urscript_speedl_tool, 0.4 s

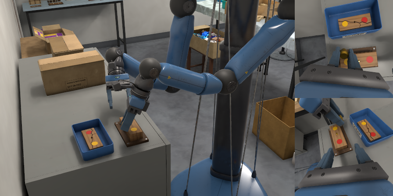R -130 597 1069, 14 62 -77, -98 0 -18, 66. L -103 603 923, -43 89 -16, -9 14 99, 27. Base. Camera 1574, -2 47 88, 100 4 0

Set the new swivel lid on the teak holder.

speedl(in_tool([-0.054, 0.011, -0.099, -0.26, 0.14, 0.20]), a=5) # right
rq_move(76) # right
speedl(in_tool([-0.023, 0.108, -0.039, -0.29, -0.94, 0.09]), a=5) # left
rq_move(215) # left
set_base([0.000, 0.000, 0.000])
